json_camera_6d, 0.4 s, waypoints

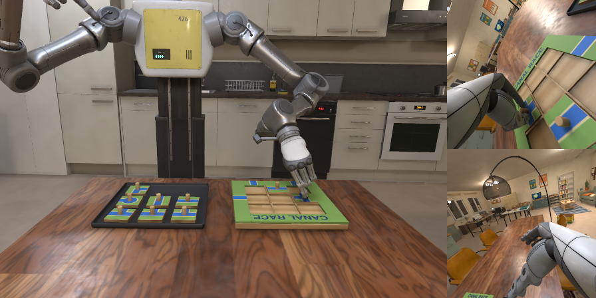R -320 -325 665, 75 66 -2, -13 12 -98, 104, tips 9 -10 133, 25 112 135, 7 113 135, -11 113 131. L 216 115 796, 35 92 17, 5 -20 98, 7, tips 16 -34 134, 17 -65 136, 7 -49 68, -11 -46 60. Camera 351, 1 -97 -25
{"right": {"position": [-0.320, -0.325, 0.665], "rotation": [0.645, -0.742, -0.182, -0.134, 0.124, -0.983], "gripper": 0.104, "thumb": [0.009, -0.010, 0.133], "index": [0.025, 0.112, 0.135], "middle": [0.007, 0.113, 0.135], "ring": [-0.011, 0.113, 0.131]}, "left": {"position": [0.216, 0.115, 0.796], "rotation": [-0.934, 0.338, 0.112, 0.045, -0.198, 0.979], "gripper": 0.007, "thumb": [0.016, -0.034, 0.134], "index": [0.017, -0.065, 0.136], "middle": [0.007, -0.049, 0.068], "ring": [-0.011, -0.046, 0.060]}}

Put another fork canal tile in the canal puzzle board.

{"right": {"position": [-0.320, -0.325, 0.665], "rotation": [0.645, -0.743, -0.181, -0.134, 0.124, -0.983], "gripper": 0.104, "thumb": [0.009, -0.010, 0.133], "index": [0.025, 0.112, 0.135], "middle": [0.007, 0.113, 0.135], "ring": [-0.011, 0.113, 0.131]}, "left": {"position": [0.207, 0.094, 0.788], "rotation": [-0.929, 0.324, 0.181, 0.121, -0.197, 0.973], "gripper": 0.011, "thumb": [0.016, -0.030, 0.134], "index": [0.017, -0.070, 0.136], "middle": [0.007, -0.047, 0.076], "ring": [-0.011, -0.044, 0.068]}}
